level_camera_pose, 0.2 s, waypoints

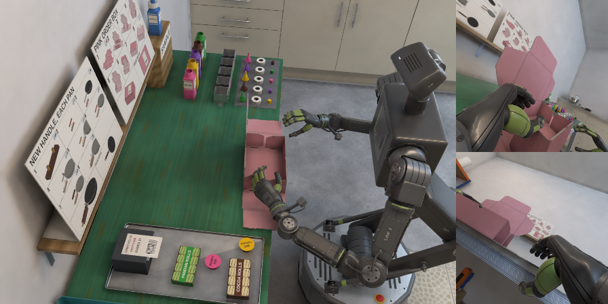R 284 1365 1457, -88 38 -27, -36 -93 -10, 63, tips 15 8 124, 21 86 126, 4 86 125, -12 87 122, -27 89 109. L 176 1274 1125, 18 19 97, 84 48 -25, 32, tips 26 -30 123, 21 -77 125, 4 -77 125, -12 -79 121, -28 -80 109. Base. Camera 2160, 1 72 69, 100 -2 0
R571841614412538473464407490063t500500500i500500500m500500500r500500500l500500500 L544819531518519597584548475032t500500500i500500500m500500500r500500500l500500500 B500500500

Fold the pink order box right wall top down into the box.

R570837615419544461460410482064i500499500r500501500 L544821532518519597584548475045t489513501i500501500r499501500
